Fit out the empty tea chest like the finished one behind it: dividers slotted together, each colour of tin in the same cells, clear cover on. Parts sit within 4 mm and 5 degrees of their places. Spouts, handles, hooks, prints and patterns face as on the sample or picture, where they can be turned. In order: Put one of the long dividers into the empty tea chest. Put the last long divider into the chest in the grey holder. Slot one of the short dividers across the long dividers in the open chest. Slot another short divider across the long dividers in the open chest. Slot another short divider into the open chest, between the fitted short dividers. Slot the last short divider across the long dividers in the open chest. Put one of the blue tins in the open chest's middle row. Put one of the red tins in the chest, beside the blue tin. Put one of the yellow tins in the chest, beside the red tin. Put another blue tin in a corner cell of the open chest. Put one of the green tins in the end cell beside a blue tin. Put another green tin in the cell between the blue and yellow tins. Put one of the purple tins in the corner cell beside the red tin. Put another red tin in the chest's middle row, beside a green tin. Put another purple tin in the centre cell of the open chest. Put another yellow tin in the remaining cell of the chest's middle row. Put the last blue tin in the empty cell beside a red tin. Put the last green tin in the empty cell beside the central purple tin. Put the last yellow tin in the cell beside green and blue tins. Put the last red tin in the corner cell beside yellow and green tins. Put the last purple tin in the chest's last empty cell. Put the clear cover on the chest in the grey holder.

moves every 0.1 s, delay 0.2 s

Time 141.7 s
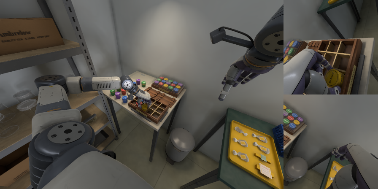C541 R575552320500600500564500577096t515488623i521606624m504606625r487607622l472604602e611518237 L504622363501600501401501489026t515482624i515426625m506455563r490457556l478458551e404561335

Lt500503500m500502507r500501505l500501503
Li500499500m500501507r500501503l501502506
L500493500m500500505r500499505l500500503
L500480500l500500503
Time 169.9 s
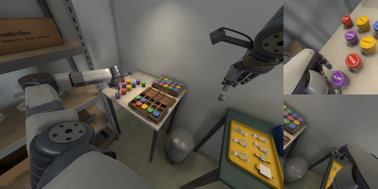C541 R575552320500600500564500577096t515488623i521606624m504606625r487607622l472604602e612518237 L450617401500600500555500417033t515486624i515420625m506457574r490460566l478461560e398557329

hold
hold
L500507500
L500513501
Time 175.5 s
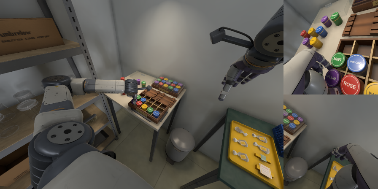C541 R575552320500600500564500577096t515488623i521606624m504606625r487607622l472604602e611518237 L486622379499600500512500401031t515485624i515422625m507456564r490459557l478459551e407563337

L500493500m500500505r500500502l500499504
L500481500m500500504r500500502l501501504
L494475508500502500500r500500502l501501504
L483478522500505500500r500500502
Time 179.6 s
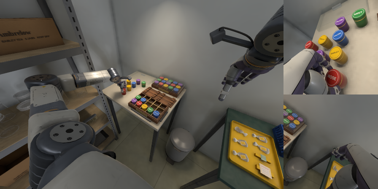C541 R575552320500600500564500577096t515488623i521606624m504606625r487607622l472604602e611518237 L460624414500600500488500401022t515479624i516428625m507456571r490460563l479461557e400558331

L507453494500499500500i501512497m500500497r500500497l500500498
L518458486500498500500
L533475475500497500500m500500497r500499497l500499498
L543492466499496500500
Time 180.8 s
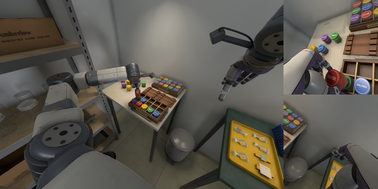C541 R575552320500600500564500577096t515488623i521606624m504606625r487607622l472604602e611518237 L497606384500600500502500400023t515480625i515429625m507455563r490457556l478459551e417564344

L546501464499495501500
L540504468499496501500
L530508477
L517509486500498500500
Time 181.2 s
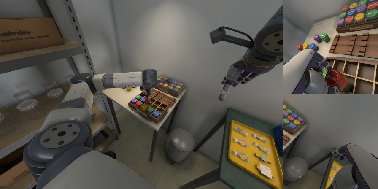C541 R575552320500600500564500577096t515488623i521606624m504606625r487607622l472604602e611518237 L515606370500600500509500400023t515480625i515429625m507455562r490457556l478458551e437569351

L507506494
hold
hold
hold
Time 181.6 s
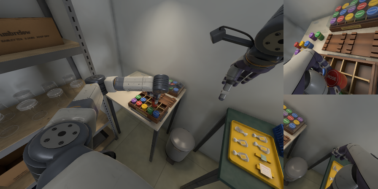C541 R575552320500600500564500577096t515488623i521606624m504606625r487607622l472604602e611518237 L522608365500600500511500401023t515480625i515429625m507455562r490457556l478458551e443571352

L500509501
L499517502
L499522502
L499520501
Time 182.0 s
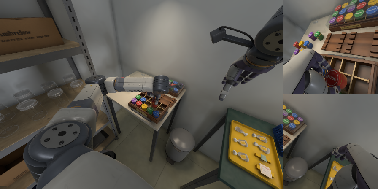C541 R575552320500600500564500577096t515488623i521606624m504606625r487607622l472604602e611518237 L521612365500600500511500401023t515480625i515429625m507455562r490457556l478458551e442572352

L500521500
L500522500
L500515500
L500507500
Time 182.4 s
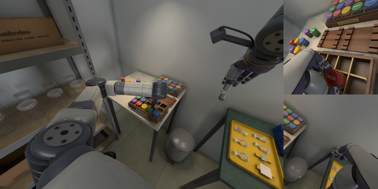C541 R575552320500600500564500577096t515488623i521606624m504606625r487607622l472604602e611518237 L521620366500600500511500401023t515480625i515429625m507455562r490457556l478458551e441576351

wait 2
Lt500494499i501506499
Lt500501500i500501500
Lt500502500i500498500
Lt500504500i500496500
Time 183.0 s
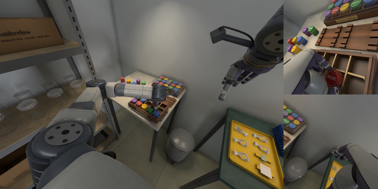C541 R575552320500600500564500577096t515488623i521606624m504606625r487607622l472604602e611518237 L521622366500600500511500401025t514481625i515427625m507455562r490457556l478458551e441576351

Lt500507500i500492500m500501503r500501502l500501501
Lt500505500m500501507r500504504l500502505
Li500496500m500502507r500501505l500501504
Lm500500506r500501503l501502504
L500492500t501499500m500500505r500499504l501501504
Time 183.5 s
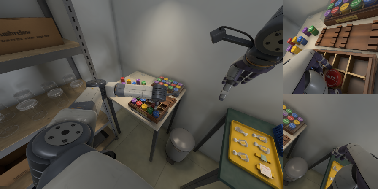C541 R575552320500600500564500577096t515488623i521606624m504606625r487607622l472604602e611518237 L521622366500600500511500401034t514487625i515420625m507457568r490460559l478460554e441576351

L499478501l501501504
L491472510500499500500r500499503e493485501
L478479525500498500500m499500501r500500502e478484497
L467490537500497500500l500500501e466486493
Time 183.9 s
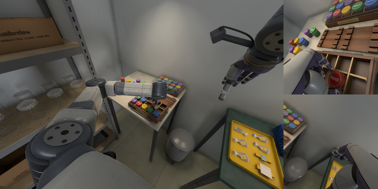C541 R575552320500600500564500577096t515488623i521606624m504606625r487607622l472604602e611518237 L520615367500600500511500401033t515486625i515420625m507457573r490459564l479461559e440574351

L461497543499496500500r500501501e462489490
L460500545500496500500r500501501e465490489
L460500545500496500500e469489489
L460500544500496500500
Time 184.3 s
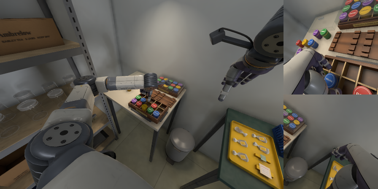C541 R575553320500600500564500577096t515488623i521606624m504606625r487607622l472604602e612519237 L506613382500600499516499401033t515486625i515420625m506457574r490459565l479461559e428569348

L460499544500496500500
L460500544501496500500
L460500544501497500500
L461500544501497500500
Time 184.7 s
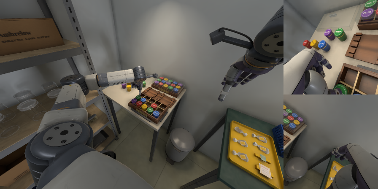C541 R575553320500600500564500577096t515488623i521606624m504606625r487607622l472604602e612519237 L491613400500600499521499402033t515486625i515420625m506457574r490460566l479461559e418566344

L460500544501496500500
L460500543501496500500
L460500544500496500500
L461500544500496500500e503497502
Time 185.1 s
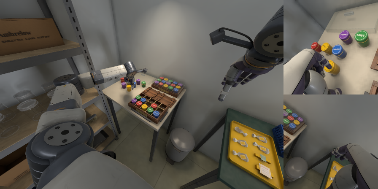C541 R575553320500600500564500577096t515488623i521606624m504606625r487607622l472604602e612519237 L475613418500600500526500403033t515486625i515420625m506457574r490460566l479461559e415565342

L462500544501496500500
L468505536501497500500
L479513523501498500500
L490515512
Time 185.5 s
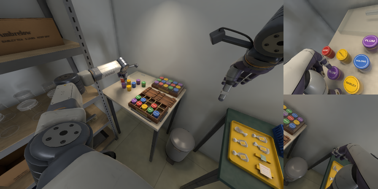C541 R575552320500600500564500577096t515488623i521606624m504606625r487607622l472604602e611518237 L460614434500600499531499405033t515486625i515420625m506457574r490460566l479461559e417564344

L496510505
hold
hold
hold
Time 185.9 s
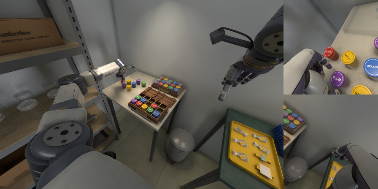C541 R575552320500600500564500577096t515488623i521606624m504606625r487607622l472604602e611518237 L457618437500600500532500405033t515486625i515420625m506457574r490460566l479461559e418566344

hold
L500507500
L500513500
L500517500
L500515501
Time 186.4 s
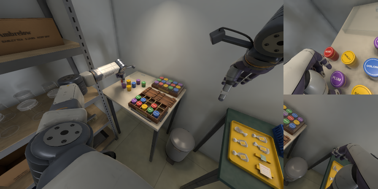C541 R575552320500600500564500577096t515488623i521606624m504606625r487607622l472604602e611518237 L457619437500600500531500405033t515486625i515420625m506457574r490460566l479461559e418566344

L501509501
hold
hold
hold
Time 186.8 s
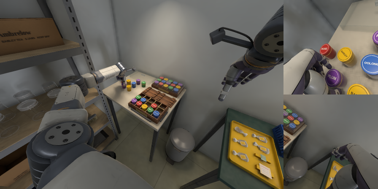C541 R575552320500600500564500577096t515488623i521606624m504606625r487607622l472604602e611518237 L457624437500600500532500405033t515486625i515420625m506457574r490460566l479461559e419568344

Lt500495500i501505500
hold
Lt500495500i500505500
Lt500496500i500505500
Lt500496500i500505500
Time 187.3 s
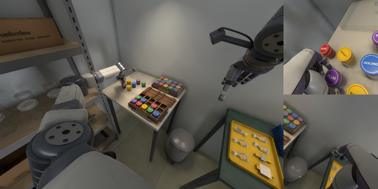C541 R575552320500600500564500577096t515488623i521606624m504606625r487607622l472604602e611518237 L457624437500600500532500405027t515482625i515424625m506457574r490460566l479461559e419568344

Lt500496500i500505500
Lt500498499i500503499
Lt500493499i500507499m501500499r500500499l500500499
Lt500489498i501511498m501500497r500500497l501500497
Li501511498
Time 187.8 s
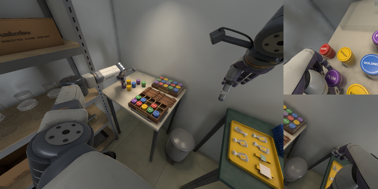C541 R575552320500600500564500577096t515488623i521606624m504606625r487607622l472604602e611518237 L457624437500600500532500405023t515480624i515427625m506457574r490460565l479461559e419568344

L500493500t501487498i502512498m500500497r500500497l501499497
L500479500m500500497r500500497l501500497
L501464498m500500497
L504453495500501500500m500500497r500500497l500500498
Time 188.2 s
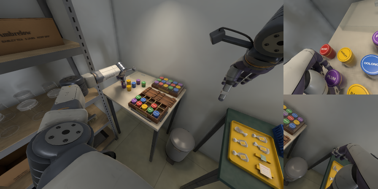C541 R575552320500600500564500577096t515488623i521606624m504606625r487607622l472604602e611518237 L457621437500600500532500405022t515479625i516428626m507457570r491460562l479461556e419567344

L512458485500502500500
L524474472500503500500m500500497r499499497l500499498
L533490461500503500500
L537499457499504500500e494496497
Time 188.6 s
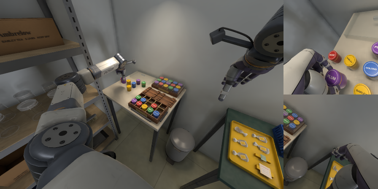C541 R575552320500600500564500577096t515488623i521606624m504606625r487607622l472604602e612518237 L462606432500600500529500404021t515478625i516427626m507457566r490460559l479460553e416563343

L537501457499504500500i500513497m500499498r500499499l500499499e496496498
L538501456499504500500
L538501455499504500500
L538501456499504500500m500499499r500499499l500499499
